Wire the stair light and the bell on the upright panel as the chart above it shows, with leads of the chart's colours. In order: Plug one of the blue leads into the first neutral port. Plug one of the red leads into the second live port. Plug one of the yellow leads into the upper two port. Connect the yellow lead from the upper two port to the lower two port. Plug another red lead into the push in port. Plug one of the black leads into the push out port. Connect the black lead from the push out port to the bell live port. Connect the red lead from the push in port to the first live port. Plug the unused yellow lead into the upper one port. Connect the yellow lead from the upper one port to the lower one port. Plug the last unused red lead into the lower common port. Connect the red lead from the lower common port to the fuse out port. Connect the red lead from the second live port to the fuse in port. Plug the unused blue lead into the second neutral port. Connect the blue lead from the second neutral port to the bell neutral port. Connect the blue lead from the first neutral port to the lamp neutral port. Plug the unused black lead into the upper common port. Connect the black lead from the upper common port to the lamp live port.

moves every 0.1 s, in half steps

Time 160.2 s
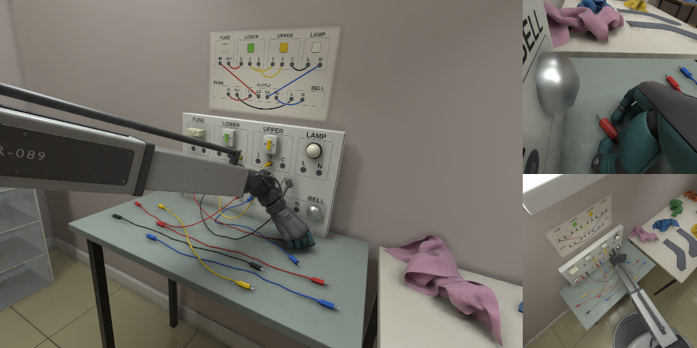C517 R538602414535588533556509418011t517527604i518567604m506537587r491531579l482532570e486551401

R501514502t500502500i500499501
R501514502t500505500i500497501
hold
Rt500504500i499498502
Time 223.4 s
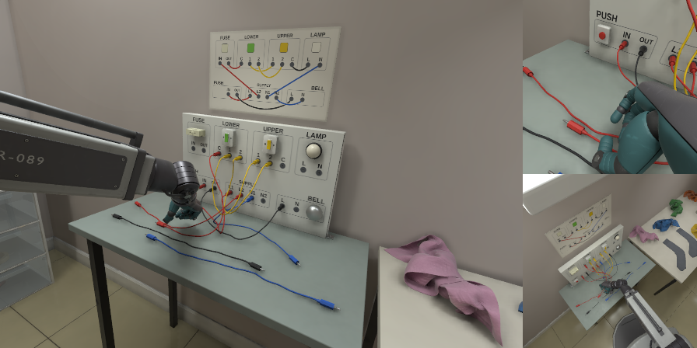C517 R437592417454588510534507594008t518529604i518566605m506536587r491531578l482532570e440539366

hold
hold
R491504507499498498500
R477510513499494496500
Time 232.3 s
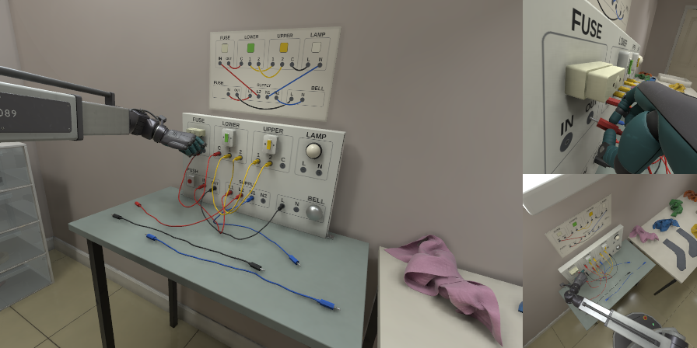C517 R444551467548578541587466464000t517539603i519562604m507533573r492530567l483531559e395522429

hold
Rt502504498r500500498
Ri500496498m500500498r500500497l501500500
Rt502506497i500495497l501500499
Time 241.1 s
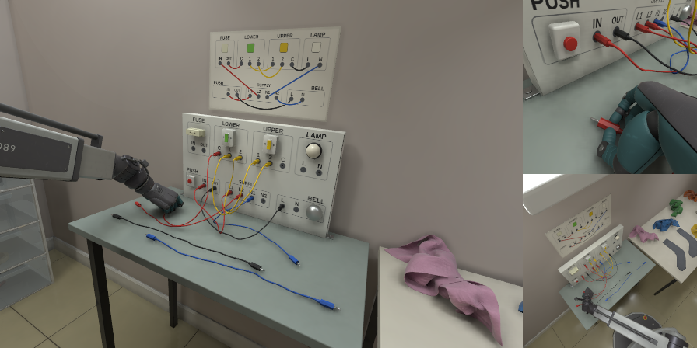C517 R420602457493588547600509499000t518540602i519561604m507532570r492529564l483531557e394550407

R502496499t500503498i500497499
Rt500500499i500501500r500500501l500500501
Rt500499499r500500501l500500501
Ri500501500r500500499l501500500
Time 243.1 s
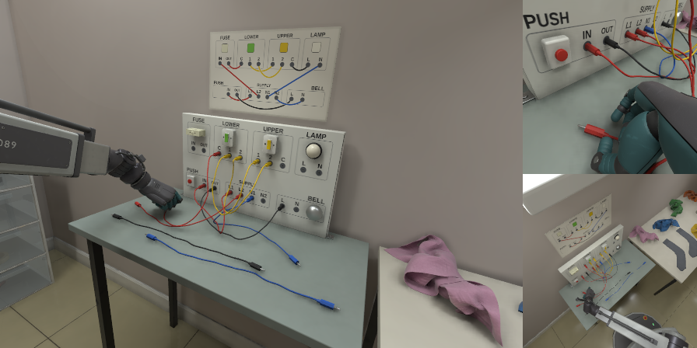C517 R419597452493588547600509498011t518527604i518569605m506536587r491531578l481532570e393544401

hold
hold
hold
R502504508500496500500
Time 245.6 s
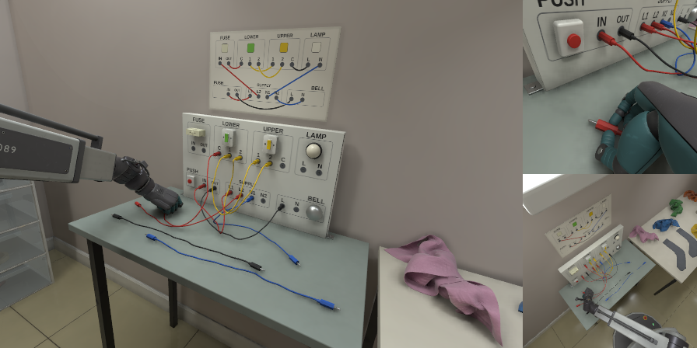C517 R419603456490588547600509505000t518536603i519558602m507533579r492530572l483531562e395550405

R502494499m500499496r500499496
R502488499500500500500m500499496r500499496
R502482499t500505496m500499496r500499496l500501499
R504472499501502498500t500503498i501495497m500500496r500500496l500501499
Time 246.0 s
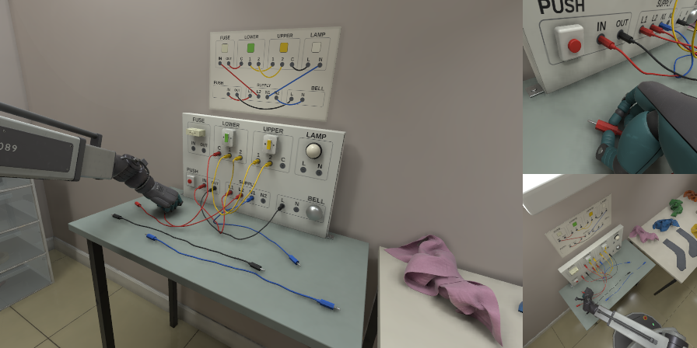C517 R419601456490588547600509505000t518536604i519558604m507532574r492528568l484530559e395548404

R506460500500506494500t500502499i501495498
R515444502501512489500m500501499l500501501
R523430502502516485500t500502498m500501501r500501498
R530416502501520481500l500500502
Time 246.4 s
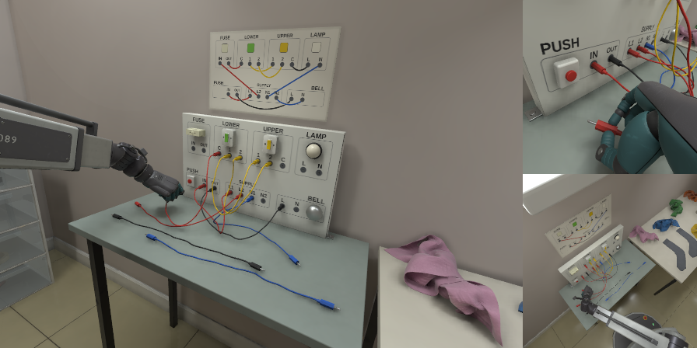C517 R422589456501588548600501497000t518536604i519559604m507532572r492529566l483531558e393540406

R538406504502524477500t500504497i501494496m500501500l501500501
R543404506503526474500i501493496m500500499r500500497l501500500
R546406508503526474500t500505497m500500498
R548410513501526475500t501506496i502492495l500500499
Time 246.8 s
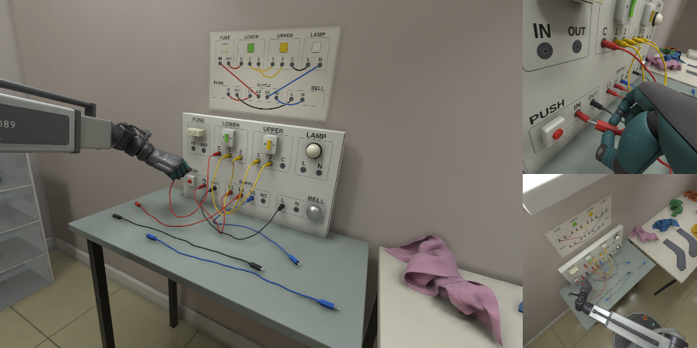C517 R432568457525585547596484478000t518536604i519558604m507533572r492529565l483531558e391528412

R547416518501526475500t501507496i502491495m500500498
R542434523502524477500
R536452525503520480500t500507496
R528472525502512487500
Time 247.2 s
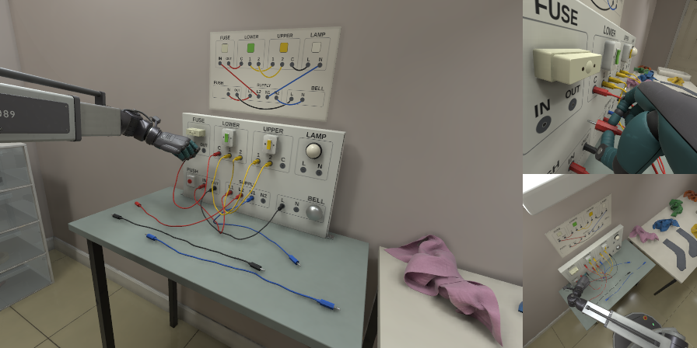C517 R441553461546579541587469462000t518536604i520558604m507533570r492529564l483531557e392522423

R519486522500506492500
R510496514499504496500t500506497i501493496
R505500505t500503498i500495497
Rt500502498m500500501l501500501
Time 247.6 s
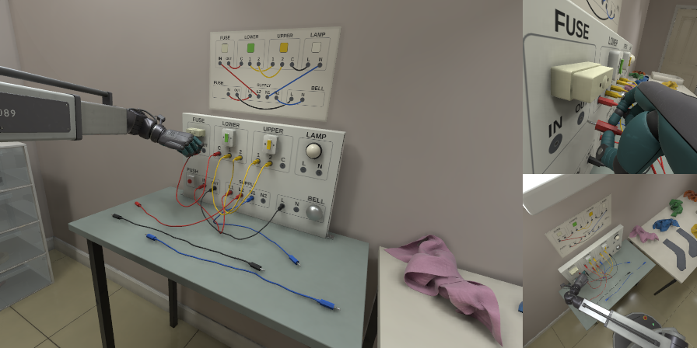C517 R443551464550577539585466459000t518536604i519558604m507533570r492529564l483531557e393522428

Rm500500502r499500500l501500502
Rm500500503l501500503
Rr499500501
hold
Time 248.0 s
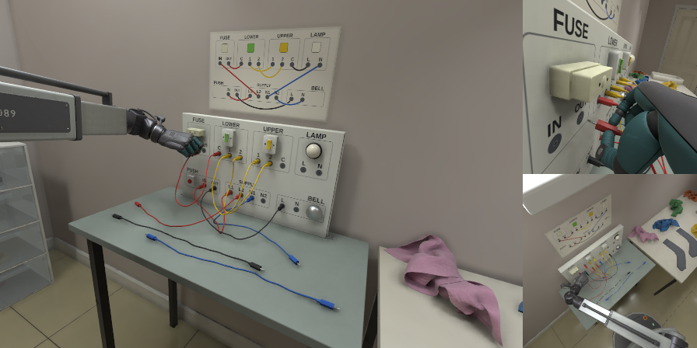C517 R443551464550577540585466459000t518536604i519558604m507533573r492529566l483531558e393522428

hold
hold
R505500503
R508502506502500499500
R509502510
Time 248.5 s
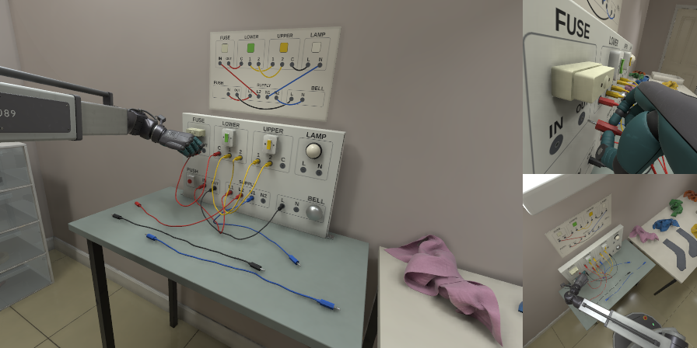C517 R444551465550577540585466459000t518536604i519558604m507533573r492529566l483531559e394522428

R507502510
R507500509
R506500507
R506500507
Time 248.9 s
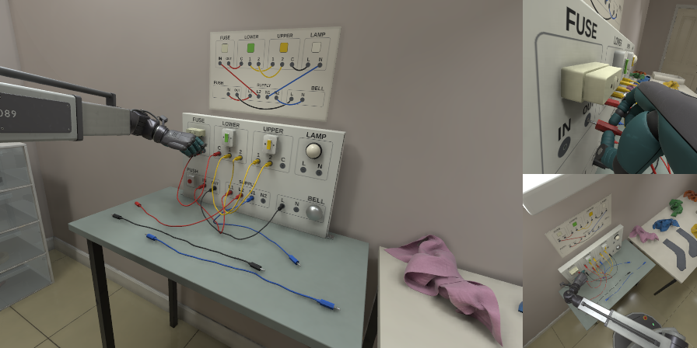C517 R445551467550576540585466459000t518536604i519558604m507533573r492529566l483531559e394522430

hold
hold
hold
R502496501t500504498i501493496m500500501
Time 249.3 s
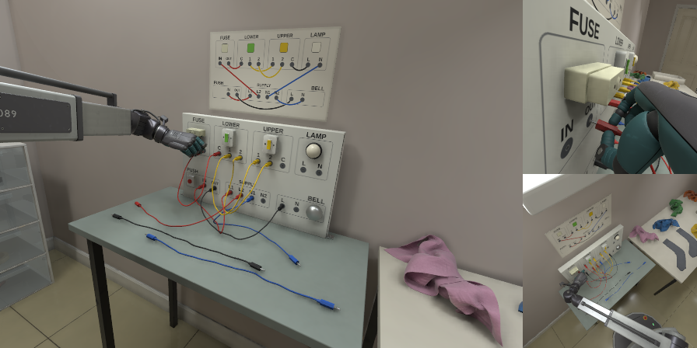C517 R445551467550576540585466459000t518536604i519558604m507533573r492529566l483531559e395522431

R502494501t501506497i502491495m500500499r500501498
R501494502r500500497l501500500
R501494504m500500498l501500499
R504496507t501508496i502491494m500500498
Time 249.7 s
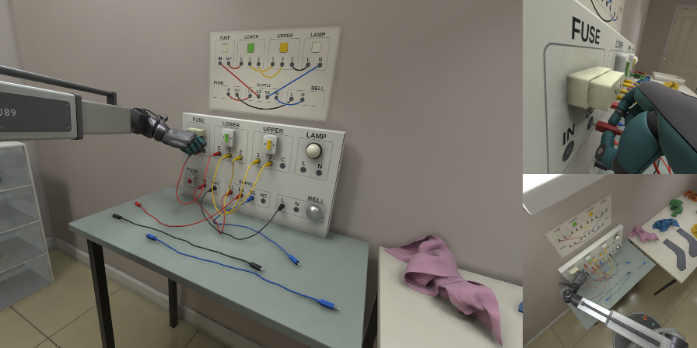C517 R445550468550576540585466459000t518536604i520558604m507533572r492529565l483531558e394521431

R508498512t501510495i502489493
Rt501511494i502488492
Rt502513492i502487491
Rt503515490i503486490r500500498
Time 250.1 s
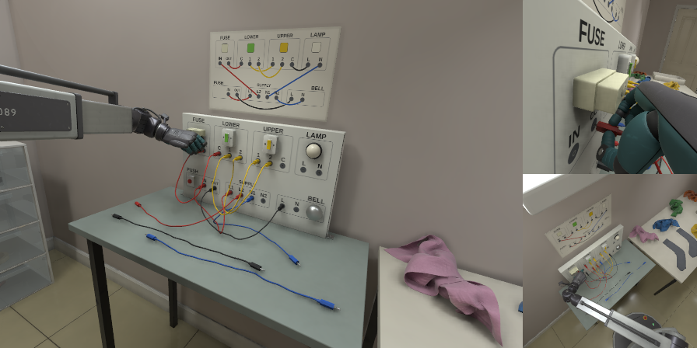C517 R445550469550576540585466459000t517536604i519557603m507532570r492529565l483531557e395521432

Rt503517489i504485489
Rt502513493i503488493
R505500503t501504498i501496498r499500500l501500500
R505500505t500499500i500501500r500500501l500500501
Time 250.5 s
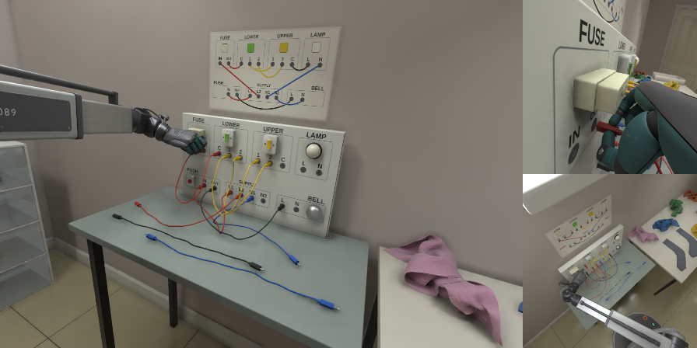C517 R445550469550576540585466459000t517536605i519558603m507533570r492529565l483531557e395521432

R505500503l500500501
R504502501t500498500l500500501
R503502497i499500500r500500499l501500500
R500504492t501497500i500501500
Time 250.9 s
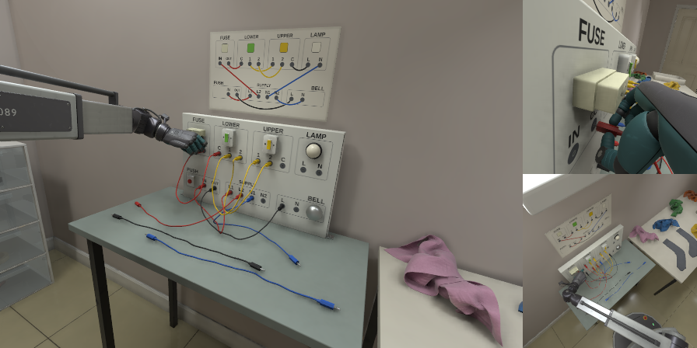C517 R445550469550576540585466459000t517534605i519559603m507533570r492529565l483530557e395521432

R498504484
R496504480t501502498i500499500m499504516r499503513l499502513
R497504482t500507497i500496499m499503514r499502510l500501511
R499504488t500510496i501493497m500501506r499501503l500501506
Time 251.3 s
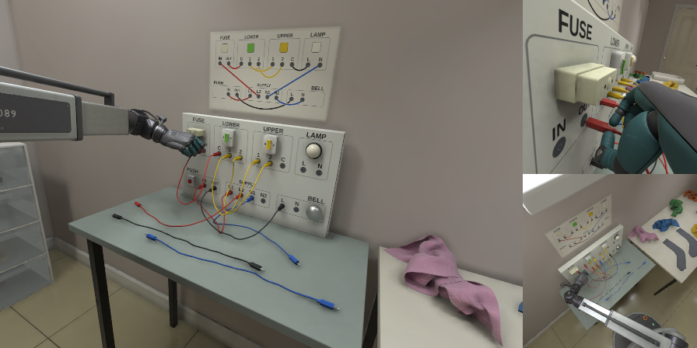C517 R444551465550576540585466459000t518536603i519558603m506535583r492531575l482531567e394522429

Rt501510496i502492496m501499496r500499496l501500497
Rt501507497m501498496l502500496
R504500501t500504499i500497499m500499496r500499496l502500496
Rm500499496r500499496l501500496
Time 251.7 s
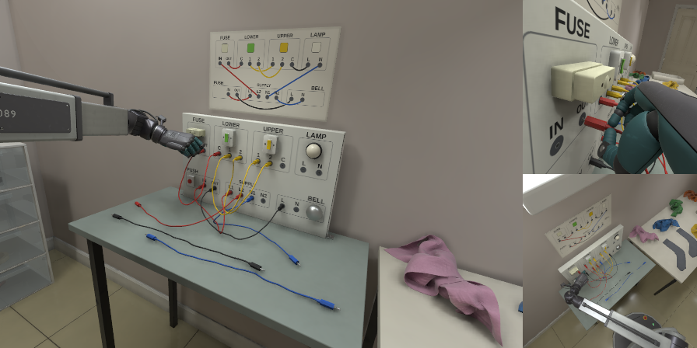C517 R444551465550576540585466459000t517539603i520556602m507533577r492529570l484531562e394522428

Rt501505498i500496498m500499496r500499496
R502502501t501507497i501494497m500499496r500499496l500500497
Rt501506498i501495498m500499496r500500496l500500497
R505500503t501507497i501494497
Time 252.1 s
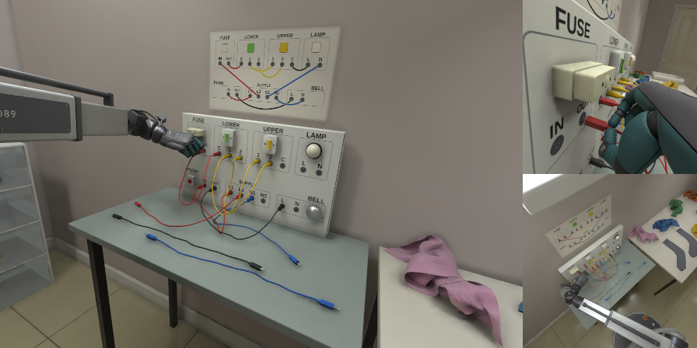C517 R444551465550576540585466459000t517540603i519556603m507532572r492528566l483531557e394522428

R506500507t502508496i502492496m500500497r500500497
R507502509t502510495i502491495r500500497
R508502512t503511494i502490494
R507502517t502513492i500490493
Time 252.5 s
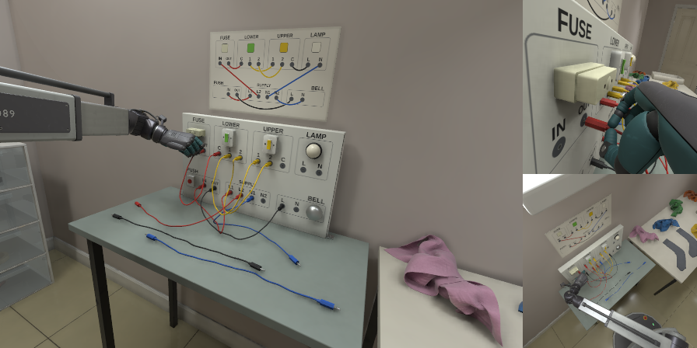C517 R444551466551576540584466459000t516540603i520554602m507532570r492528564l483531556e394522429

R509502516
R509502518i502490494
R511504518
R511504516
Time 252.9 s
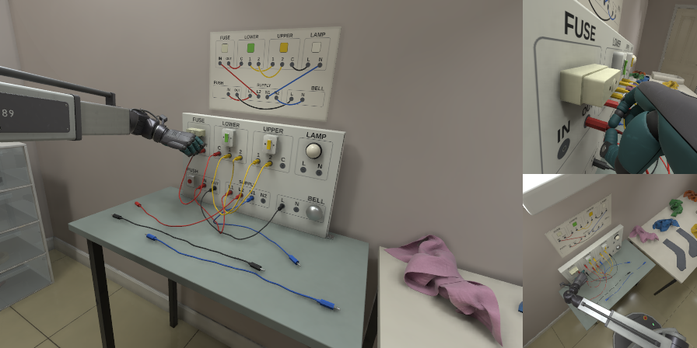C517 R445551467551576540584466458000t516540603i520554601m507532570r492528564l483531556e394522431

hold
hold
hold
R504504505
R499502496t503509495i501493497m500501502r499501501l500500502
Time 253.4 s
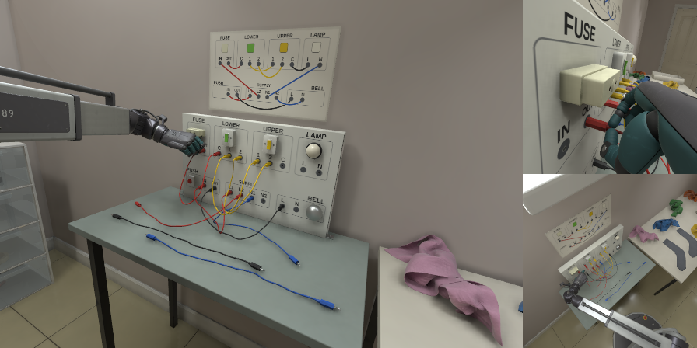C517 R445551467551576541584466459000t516540603i520555601m507532570r492528564l483531556e394522430

R498502494t502501499i499501500m500501507r499500503l501499505
R498500492t501492501i498509503m499503514r499501508l500501511
R495496489t501490502i498511504m499502509r500500508l500501512
R492492486t500496501i499503502r500501504
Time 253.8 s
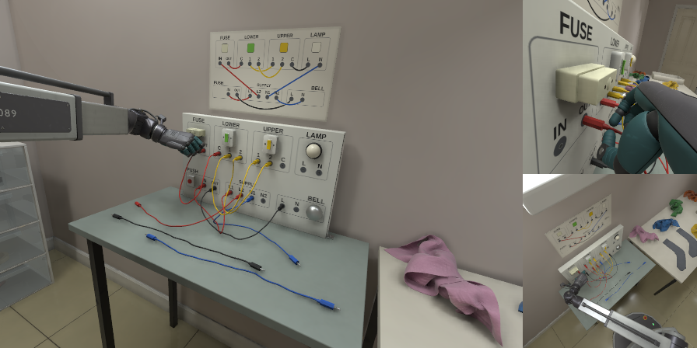C517 R444550465550576540585466459000t517535604i518561604m506534581r492529572l482531564e393522428

R489492482499496502500t501498500i500501500m500501503r500501503
R484492482499490504500t500497499i500502500m500501503r500501503
R479496479497482505500t500495500i499504500l500501502
R475500478496476507500t500496500m500501503r499501502l500501502
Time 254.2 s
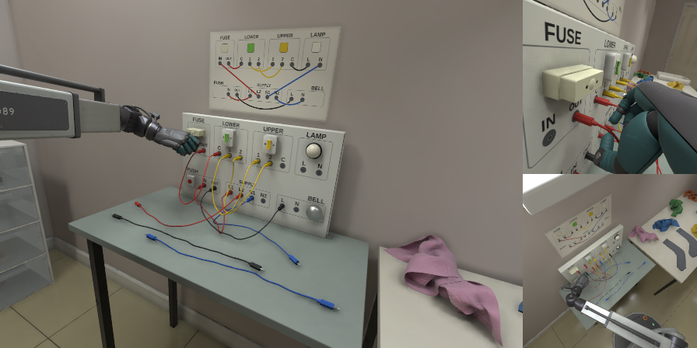C517 R439549461545578543588468466004t518531604i518564605m506535584r492530577l482532569e391519421

R469508480495470510500
R465514481493468512500m500501502
R463522479493466512500
R463526481495466512500
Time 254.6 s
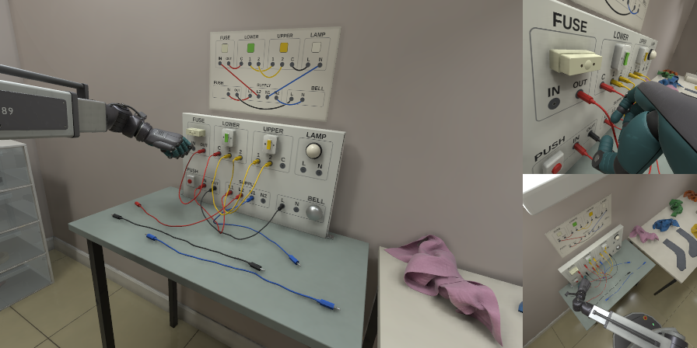C517 R431552457528583548596474489007t518529604i518566605m506536586r491531578l481532570e390518408

R462530484495466512500
R460534484494466514500
R462540484494466514500
R463544486493466512500
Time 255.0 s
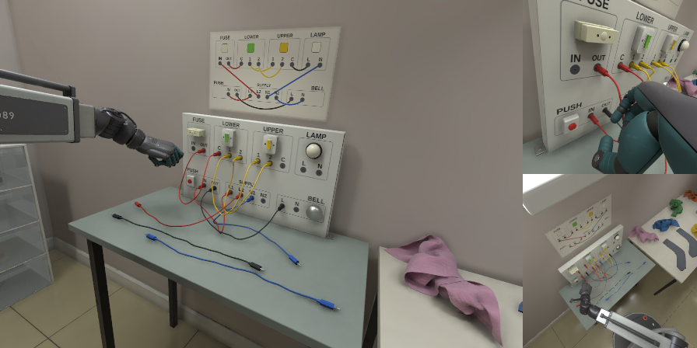C517 R421560454508587549597482515007t518529604i518566605m506536587r491531578l481532570e390521397

R461546488493468512500
R461550488495468512500
R463554488495466512500
R464558490493466512500
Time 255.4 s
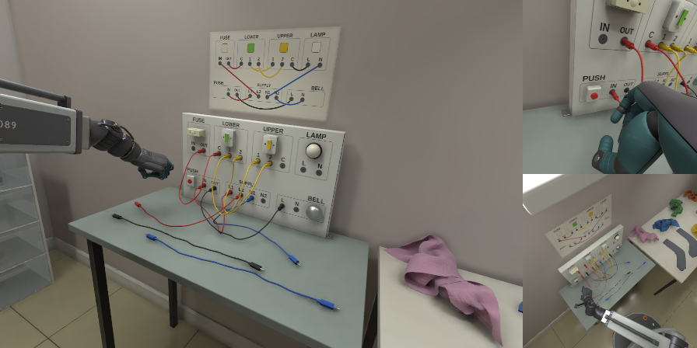C517 R411571451489589545591491540007t518529604i518566605m506536587r491531578l481532570e392527390

R464560491494466514500
R465562493494466514500
R467560495493466512500
R470558498493468510500
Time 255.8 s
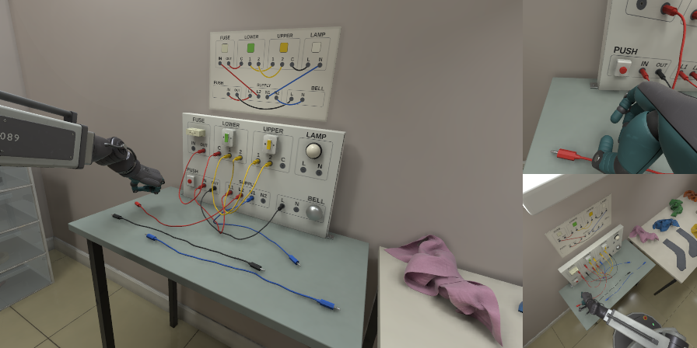C517 R402585449471589535579501562007t518529604i518566605m506536587r491531578l481532570e395535388

R477550500495474510500
R484540502496478509500
R489530505498486507500
R493522504497492503500
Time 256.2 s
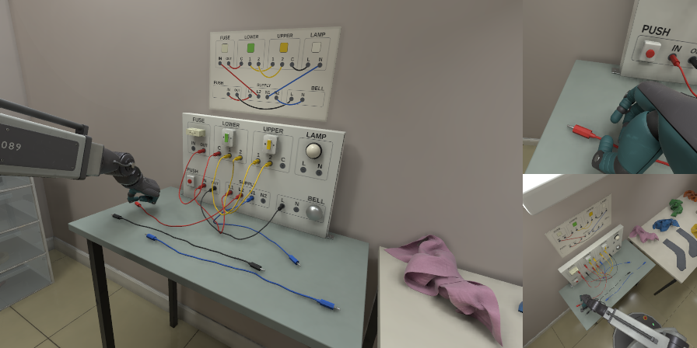C517 R397594450461588528568507573007t518529604i518566605m506536587r491531578l481532570e398542390

R497512503
hold
hold
hold
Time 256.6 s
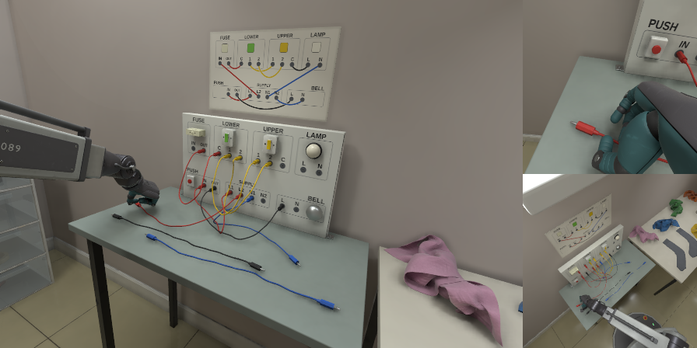C517 R397595450460588526566508574007t518529604i518566605m506536587r491531578l481532570e398543390

R495502505501500502500
R489504513
R485510519
R481516520500502500500
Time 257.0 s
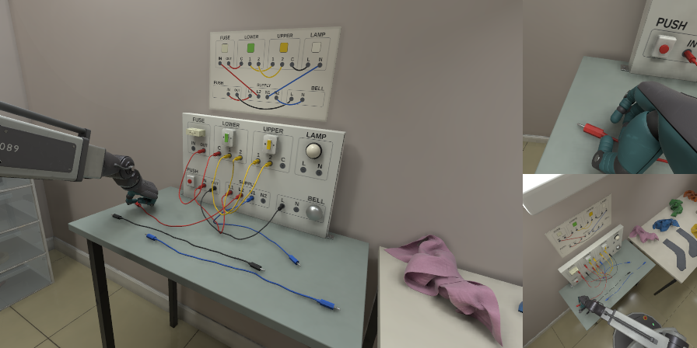C517 R394597453460588526566508574007t518529604i518566605m506536587r491531578l481532570e396544393

R484520517
R489522512
R494520508
R497516505
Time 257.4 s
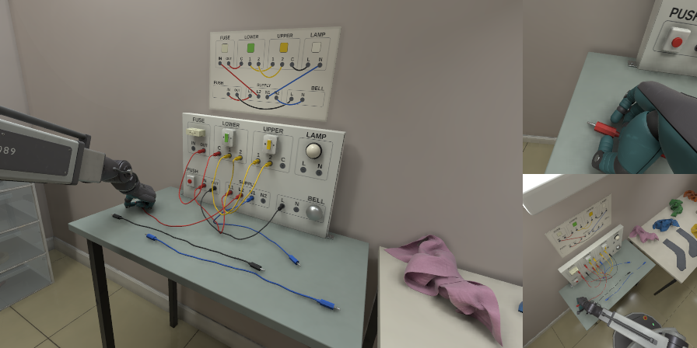C517 R391602456460588527567508574007t518529604i518566605m506536587r491531578l481532570e393548396

R501512502
R502510499t500502500i500499500
Rt500505500i501496500
R501508498i500497501
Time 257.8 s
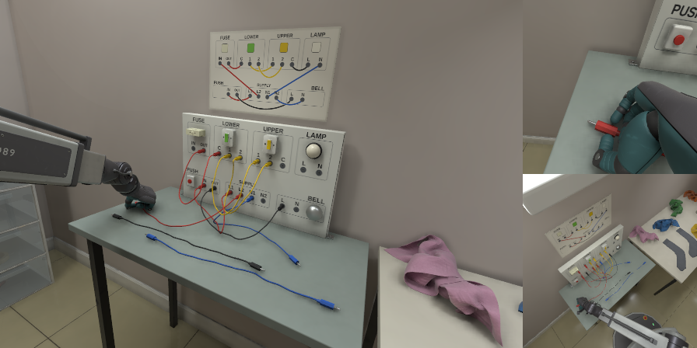C517 R391603456460588527567508574003t518532604i519562603m506536587r491531578l481532570e393549396

Ri500497501
R502506499t500502500i500497501
Rt499502500i500497501
Rt499499500i499501502
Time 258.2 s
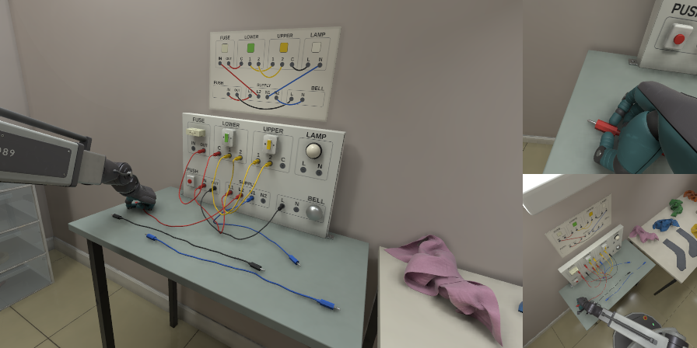C517 R391603456460588527567508574000t518534604i519559603m506536587r491531578l481532570e393550396

Rt499503499i500498500m500499499r500500499l501500500
Rt500506497i501495498m500498496r501499496l501499497
Rt500509496i501493497l502499496
Rm500498496r500499496
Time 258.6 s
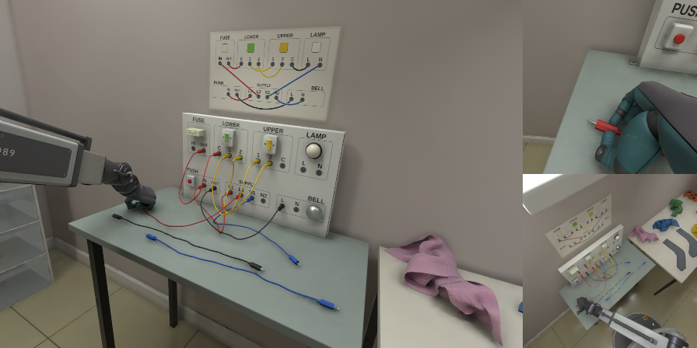C517 R391603456460588527567508574000t518536603i519558602m506535583r492530575l482531567e393550396

Ri501493497m500498496r500499496l502500496
Rm500498496r500499496l502500496
Rm500499496r500499496
R500500500m500499496r500499496l501499496
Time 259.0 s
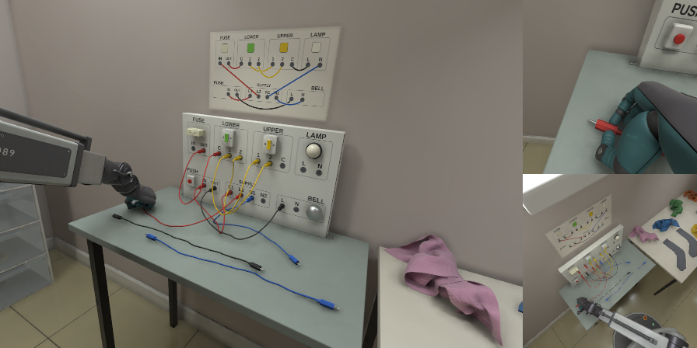C517 R391603456460588527567508574000t518536603i519558603m507533579r492529572l484531563e393550396

R500494500500500500500m500499496r500499496l500499496
R502488499t500507496m500499496r500499496
R504482499t500504497i501494497m500499496r500499496l500500498
R504476501500504500500t500502498i501496498m500500496r500500496
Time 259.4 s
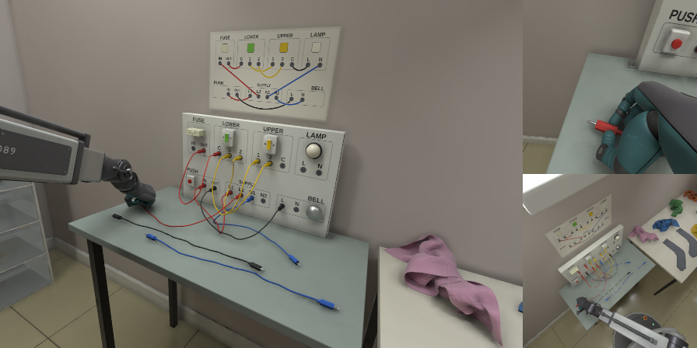C517 R391600456460588527567508574000t518536604i519559604m507532574r492528567l483530559e393548396

R507472502502508499500l500501500
R513468501502516501500m500501499r500501498
R517464501502522501500m500501501l501501502
R524458504502528501500
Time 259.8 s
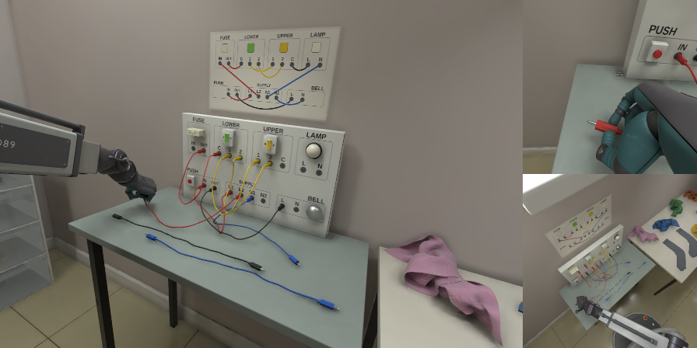C517 R394592456464587533576507564000t518536604i519559604m507533573r492529566l483531558e392542395

R530452504502532501500
R535450505504534501500
R535450507504536501500t501503498i501494497m500500499r499500498
R538448508502536501500t501504498m500500498r499500497l500500499
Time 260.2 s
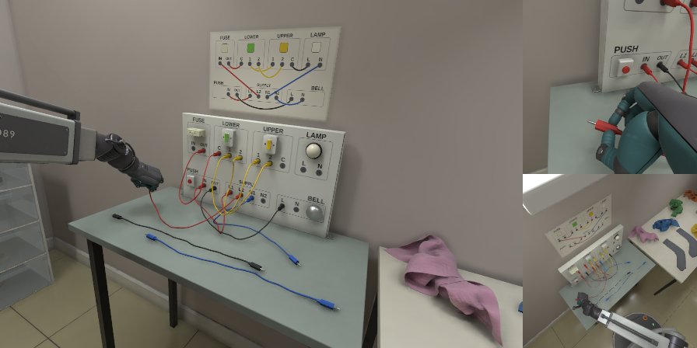C517 R401581458473586544590507542000t518536604i519559604m507533573r492529566l483531559e390534396

R540450509502536501500t500505497i501493496
R540452509504536499500t500506497i501492496m500500498r500500497
R541452511504536499500t500507496i501491495
R541452511504536501500r500500498l501500500
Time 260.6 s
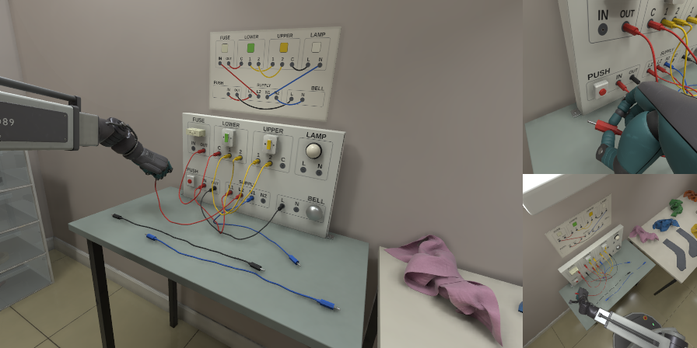C517 R410570460486585552598507516000t518536604i519558604m507533571r492529565l483531557e390526401

R543454511502536501500i502492495
R543454513502536501500
R541456513504536499500
R540460516504536499500
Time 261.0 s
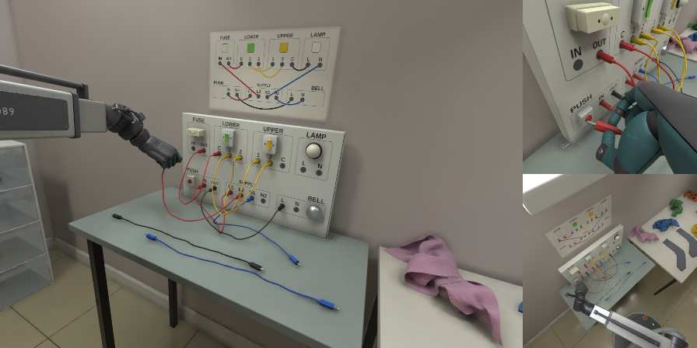C517 R419560463500583556599507489000t518536604i520558603m507533570r492529564l483531557e391518408

R540462518502534501500
R538464518502534501500
R535468519504532499500t501504498i500494497m500500499
R528478519502528499500t501503498i500495497
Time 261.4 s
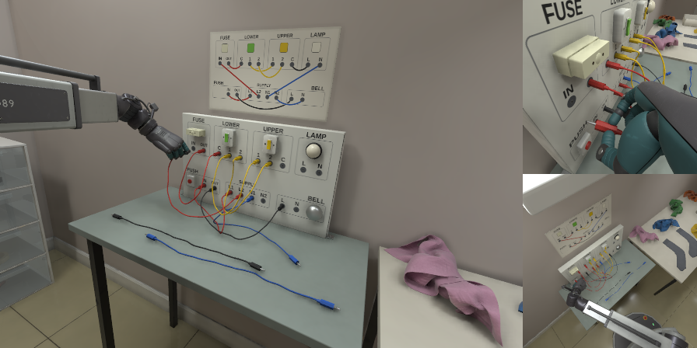C517 R427553467513582556594508466000t518536604i519558604m507533570r492529564l483531557e392512419

R523484521502522501500t501502499i500496498
R518490518502516499500m500500501r500501499l501500502
R515496515500508500500m500500503r500501500
R509498508500504500500l501500503
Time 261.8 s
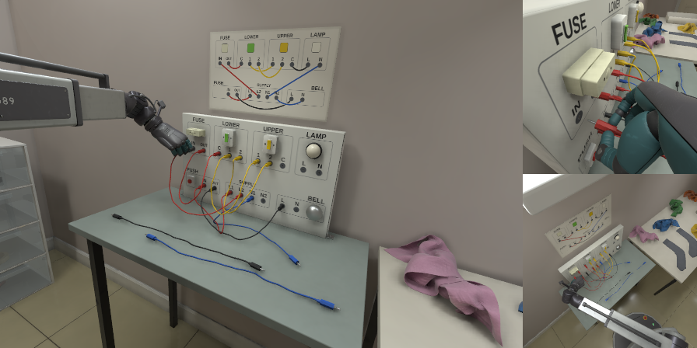C517 R431551470519581555589509456000t519536605i519559604m507533572r492529565l483531557e394510427

Rr499500500
hold
hold
R505502503
R506504507
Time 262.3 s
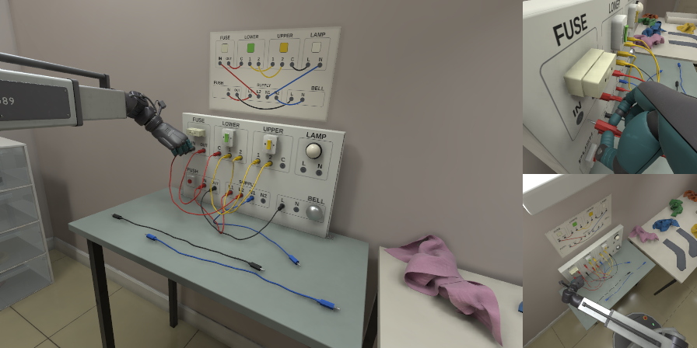C517 R431551470519581555589509456000t519536604i519559604m507533573r492529566l483531558e394510427

R507504509
R507502509
R507500509
R507500509
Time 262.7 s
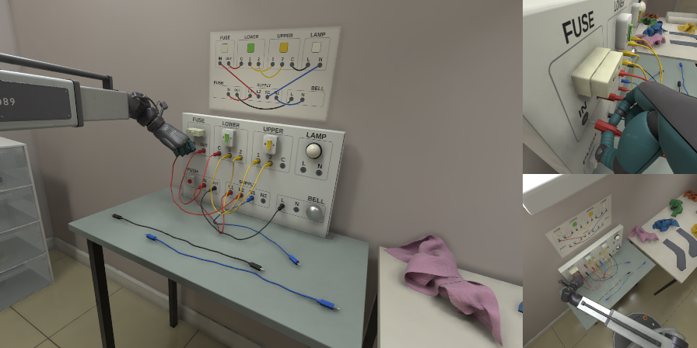C517 R432552472519581555589509456000t519536604i519559604m507533573r492529566l483531558e395511429

R506498507
R505498505
hold
hold
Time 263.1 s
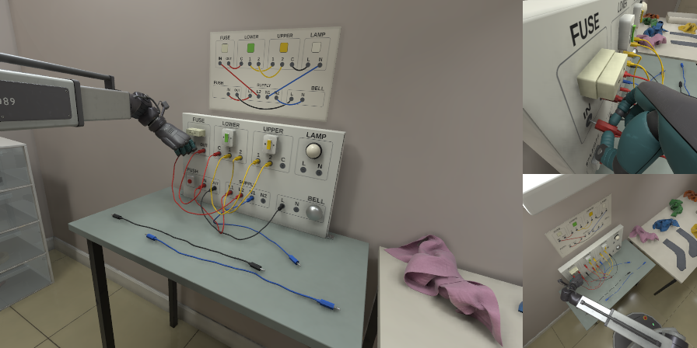C517 R432551473519581555589509456000t518536604i519559604m507533573r492529566l483531559e395511430

R502498501
R504494501t500505497i501494496m500500501
R504492501t500507496i502492495m500500499r500500498
R505494503t500509495i502490494r500500497l501500500
